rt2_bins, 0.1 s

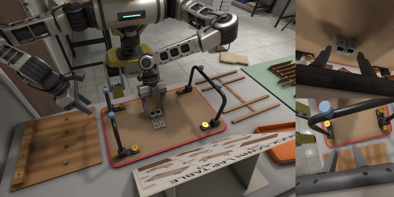R 368 -239 140, -3 42 -90, 100 6 0, 40. L 393 18 59, 44 3 -90, -7 100 0, 68. Base. Camera 813 -124 591, -67 17 -72, 27 96 -2

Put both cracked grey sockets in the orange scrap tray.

0 128 128 128 128 128 128 161 128 128 123 128 128 128 98 128 128 128
